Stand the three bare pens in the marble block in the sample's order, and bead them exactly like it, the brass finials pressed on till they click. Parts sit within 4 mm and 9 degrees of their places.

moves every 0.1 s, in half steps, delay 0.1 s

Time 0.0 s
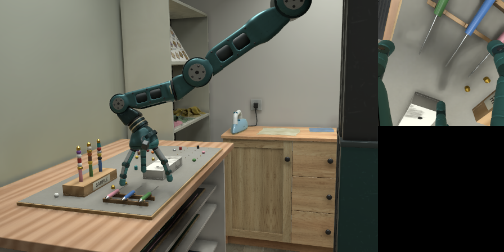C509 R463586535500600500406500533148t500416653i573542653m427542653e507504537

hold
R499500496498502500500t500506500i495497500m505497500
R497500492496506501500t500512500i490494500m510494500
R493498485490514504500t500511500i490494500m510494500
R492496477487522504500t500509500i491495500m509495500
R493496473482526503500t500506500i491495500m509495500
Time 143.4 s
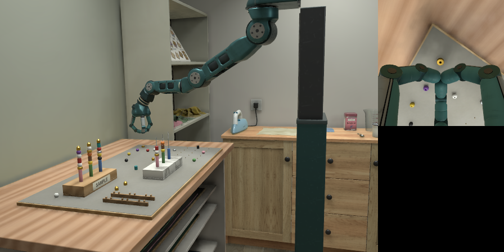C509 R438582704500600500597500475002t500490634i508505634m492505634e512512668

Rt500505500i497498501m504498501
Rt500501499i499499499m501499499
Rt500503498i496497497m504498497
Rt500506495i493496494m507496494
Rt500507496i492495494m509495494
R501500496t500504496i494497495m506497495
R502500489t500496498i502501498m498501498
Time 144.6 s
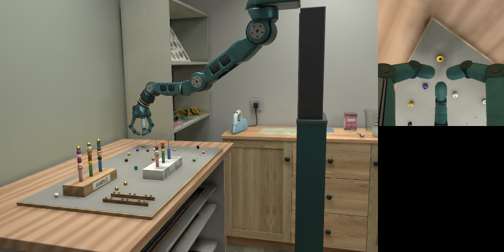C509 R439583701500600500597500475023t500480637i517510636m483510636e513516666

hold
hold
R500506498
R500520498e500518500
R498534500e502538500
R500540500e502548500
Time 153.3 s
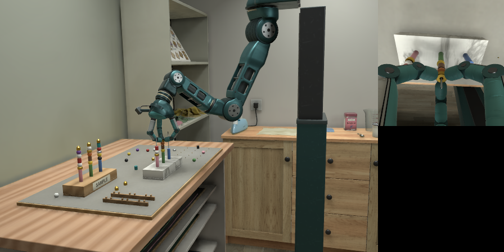C509 R473569588500600500570500572014t500485636i514508636m486508636e540544620

Rt500497500i502501500m498501500
Rt500495500i504502500m496502500
Rt500495500
hold
hold
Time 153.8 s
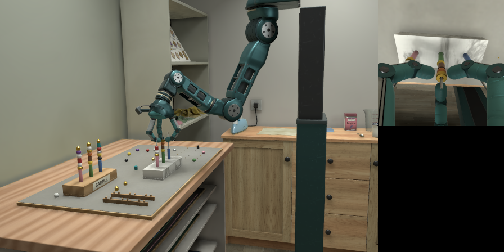C509 R473569588500600500570500572023t500480636i517510636m483510636e540544620

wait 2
R500484500
R500466502m499500500
R497450507
R495446519500498500500
R490462550500496498500
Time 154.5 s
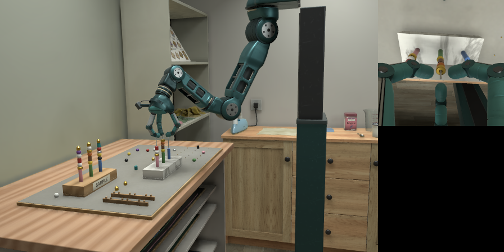C509 R473563589500600500570500572025t500479636i518510636m482511636e537542619

R483484580500496498500
R481504601500496500500
R480518607500494500500
R480528605500494500500
R479532603502494500500
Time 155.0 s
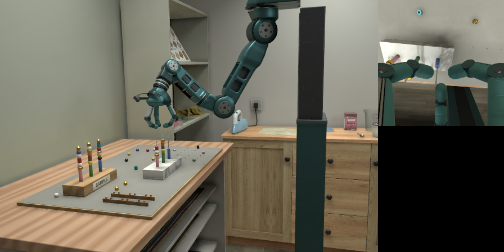C509 R469559610500600500567500574025t500479636i518510636m482511636e533542628

R479534603502494500500
R479536603500494500500
R479538601500494500500
R479540601
R481542601500496502500
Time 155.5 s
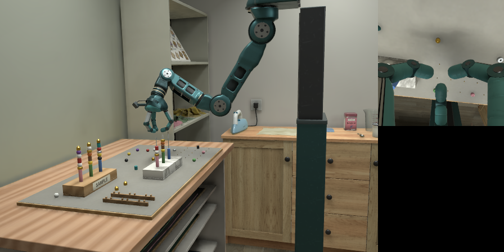C509 R464569637500600500562500578025t500479636i518510636m482511636e532541640

R482546598500494500500
R480546597502494500500
R480548595502494502500
R481552591502494502500
R484554582
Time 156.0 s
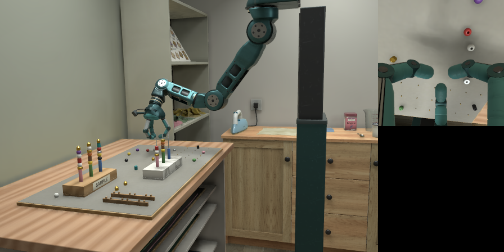C509 R458581664500600500559500581025t500479636i518510636m482511636e528536652

R488546559500496500500
R494534534
R498518514
hold
hold
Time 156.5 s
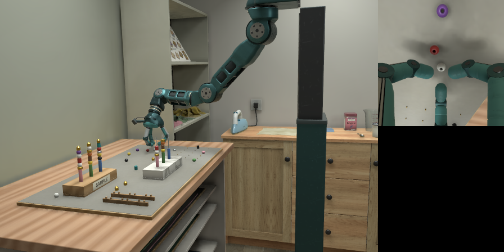C509 R456592678500600500556500583025t500479636i518510636m482511636e523529660

hold
R500512498
R498522498
R498528498
R500526500
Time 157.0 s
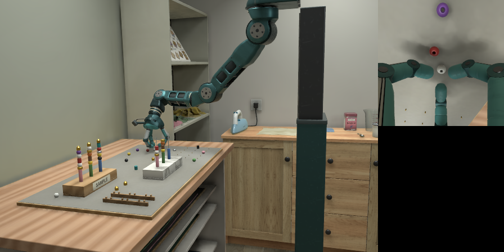C509 R456594677500600500556500583025t500479636i518510636m482511636e523529660

R500522500
R500514500
hold
hold
Rt500503500i498499500m502499500
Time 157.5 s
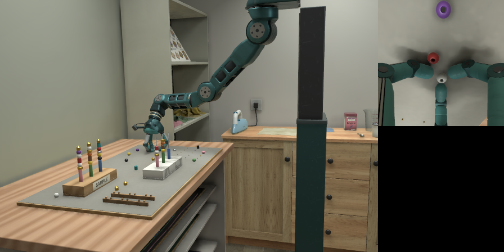C509 R456599677500600500556500583025t500479636i518510636m482511636e522528661

Rt500505500i496498500m504498500
hold
Rt500504500i496498500m504498500
Rt500503500i496498500m504498500
Rt500503500i496498500m504498500
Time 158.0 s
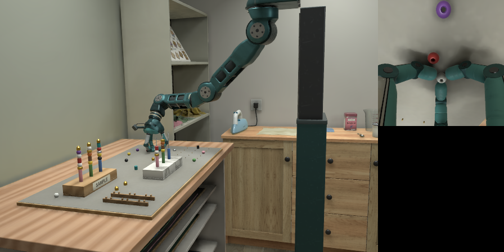C509 R456599677500600500556500583015t500485636i514508636m486508636e522528661

Rt500504500i496498500m504498500
Rt500499500i499500500m501500500
Rt500501499i497498498m503498498
Rt500503497i495497495m506497495
Rt500505497i494496495m507496495
hold
Rt500503498m506497496
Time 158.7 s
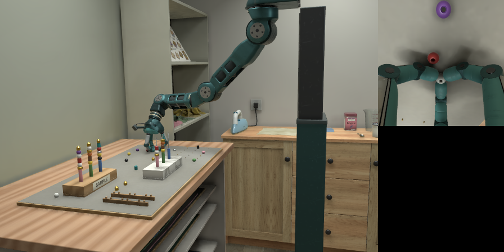C509 R456599677500600500556500583010t500487635i511506635m488507636e522528661

hold
hold
R500494500
R500484498
R501470492
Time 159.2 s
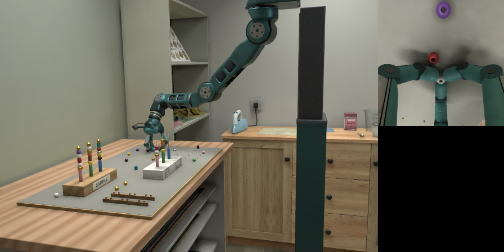C509 R456598677500600500556500583010t500487635i511506635m488507636e522528661

R502460477
R508452450
R511448423
R512450407500500500500
R512454403
